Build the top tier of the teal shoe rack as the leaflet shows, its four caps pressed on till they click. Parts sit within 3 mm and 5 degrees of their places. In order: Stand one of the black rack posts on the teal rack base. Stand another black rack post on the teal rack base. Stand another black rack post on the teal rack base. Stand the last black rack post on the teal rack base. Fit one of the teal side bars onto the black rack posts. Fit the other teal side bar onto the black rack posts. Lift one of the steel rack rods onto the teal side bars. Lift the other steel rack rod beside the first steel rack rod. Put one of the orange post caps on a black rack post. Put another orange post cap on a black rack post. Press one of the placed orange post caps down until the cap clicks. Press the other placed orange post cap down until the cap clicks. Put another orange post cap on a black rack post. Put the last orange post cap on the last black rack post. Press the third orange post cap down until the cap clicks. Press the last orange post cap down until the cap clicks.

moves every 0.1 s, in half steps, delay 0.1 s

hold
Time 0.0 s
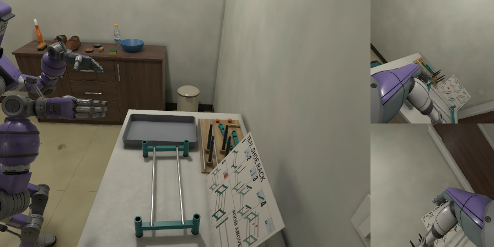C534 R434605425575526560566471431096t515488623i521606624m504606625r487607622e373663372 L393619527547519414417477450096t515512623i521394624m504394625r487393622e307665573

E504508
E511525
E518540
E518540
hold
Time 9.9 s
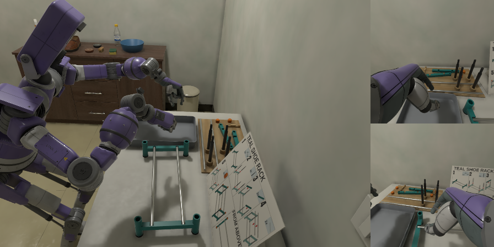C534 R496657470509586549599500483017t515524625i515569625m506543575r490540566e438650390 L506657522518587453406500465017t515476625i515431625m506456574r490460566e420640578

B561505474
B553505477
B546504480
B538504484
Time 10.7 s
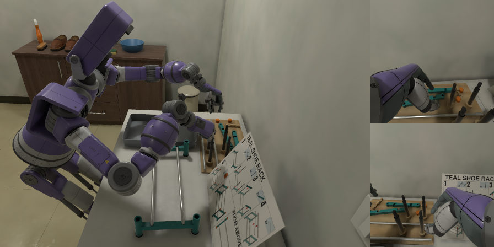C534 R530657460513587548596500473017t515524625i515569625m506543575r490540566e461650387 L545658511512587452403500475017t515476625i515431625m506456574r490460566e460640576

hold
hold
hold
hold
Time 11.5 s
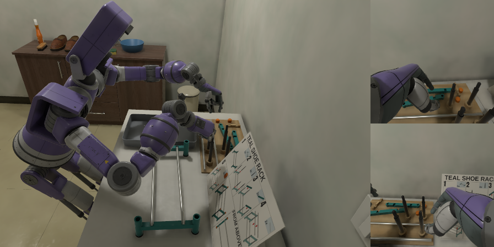C534 R529657460514586548596500473017t515524625i515569625m506543575r490540566e460650387 L544658511513587452403500475017t515476625i515431625m506456574r490460566e460641576

R520550506 L440544475
R526562506 L438560467
R526568506 L468568460
R526564506 L502566460
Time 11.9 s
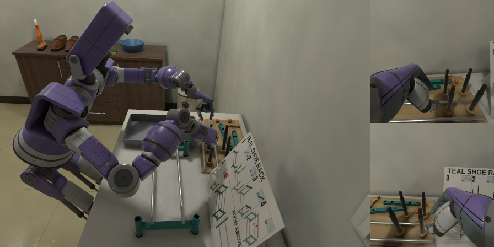C534 R534670461513587548596500473017t515524625i515569625m506543575r490540566e459655389 L532669505513587452403501475017t515476625i515431625m506456574r490460566e455647578

R520552504 L524556466
R514538504 L528540476
R506518502 L520518490
hold
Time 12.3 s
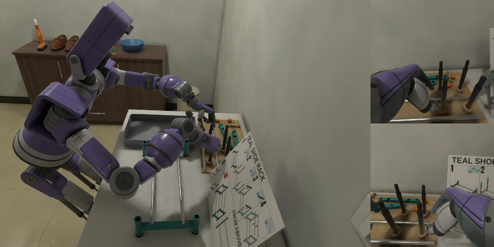C534 R537678462513587548596500473017t515524625i515569625m506543575r490540566e458659391 L537677499513587452403500475017t515476625i515431625m506456574r490460566e458652573

L502502500
Le502494502
L500500500
hold
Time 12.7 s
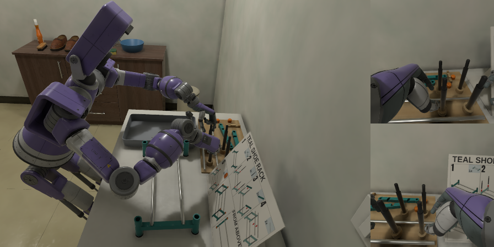C534 R537678462513587548596500473017t515524625i515569625m506543575r490540566e458659391 L537678499513587452403500475017t515476625i515431625m506456574r490460566e458651573

R502502502 L500502498
R504520512e502502508 L504522488
R506542524e502512516 L508542476
R508552528 L508552470
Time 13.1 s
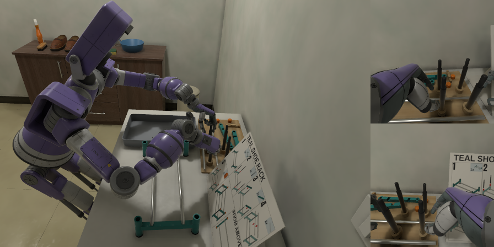C534 R538682464514587548596500473017t515524625i515569625m506543575r490540566e459660392 L538682497513587452403500475017t515476625i515431625m506456574r490460566e459653571

R506546526t501505500i500497500 L506548474t501495500i500503500
R504532518t501507500i500495500 L504532482t500493500i500505500
R502520510i500495500 L504518490i500505500
R502510506t500505500i500495500 L502510494t500495500i500505500
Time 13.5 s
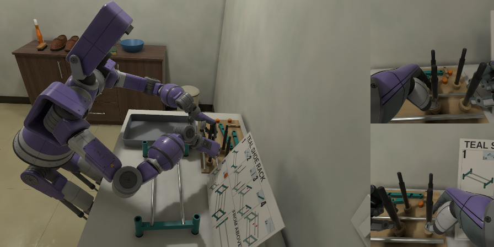C534 R539689468513587548596500473010t515529625i515566626m506543574r490540566e459663395 L539689493513587452403500475010t515471625i515434626m506456574r490460566e459656568

Rt499505500i500495500 Lt500495500i500505500
Rt499505500i500495500 L500502500t500495500i500505500
Rt500506500i501494500 Lt500494500i501506500
Rt501504499i501496499 Lt501496499i501504499
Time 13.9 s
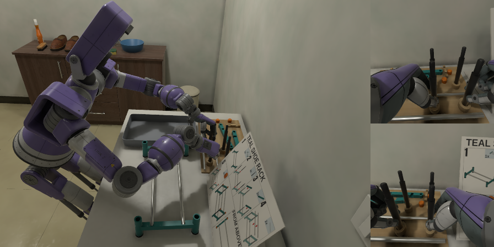C534 R539689469514586548596500473004t515534625i515561626m506543574r490540566e459664396 L539690493513587452403500475004t515466625i515439626m506456574r490460566e460657567

Rt501508497i501492497m500500497r500500497 Lt501492497i502508497m500500497r500500497
R500498500t501509496i501491496 L500500500t501490496i501509496
R500478500t501511497i502490497m500500497r500500497 L500490500t500489497i501510497m500500497r500500497
R500454498m500500497r500500497 L500480500m500500497r500500497
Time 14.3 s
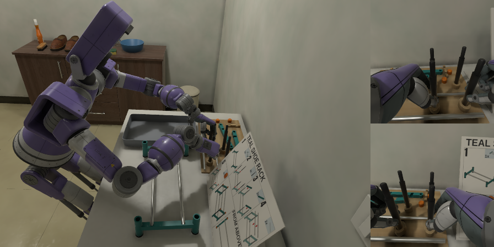C534 R539689468513587548596500473003t515534624i516560625m506544572r490540564e459664396 L539690493513587452403500475003t515466625i516440625m506456571r490460564e460657567

R498436488500504500500m500500497 L500470500m500500497
R492428472500510500500i501490497m500500497r500500497 L500466500t501489497m500500497r500500497
R483432442498520500500e496470464 L498462500
R477440414498530500500m500500497r500501497e483472448 L496458500m500500497r500499497
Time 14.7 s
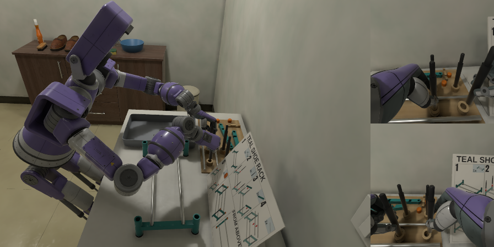C534 R537675462517587547594500466002t515535625i516561626m506544568r490540560e460658392 L539683493513587452403500475003t515465625i515439626m507456568r490459560e461654567

R473448400500536500500e475476444 L488456498
R473450396500538500500e471478446 L478452496
R473456398500538500500m500500497r500501498e469478450 L468452494m500500497r500499498
R473460394498540500500e467478452 L460454494500500498500
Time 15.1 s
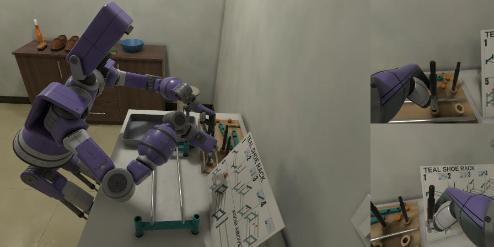C534 R532664442529586541582499443002t515535625i516561626m506544565r490542557e454653381 L535673492513587452403500475003t515465625i515439626m507456565r490458557e461651569

R471472392498540500500e463482452 L456458493
R471482388498540500500m500501499r500501499e457484452 L452462493500500498500
R471496386498540500500e451486453 L446474491498500498500
R471504388500540500500e447486455 L444484491
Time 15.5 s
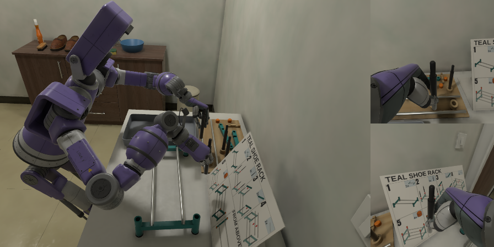C534 R528660422539587532566498425003t515535625i516561626m507544563r490543556e448651374 L527666491515586452403502474003t515465625i515439626m507456563r490458556e461649571

R471516390500538500500 L444500493500500498500
R473524388498538500500 L448506493
R473530394498536500500 L456514492500502498500e488506512
R475530400498536500500 L464514494
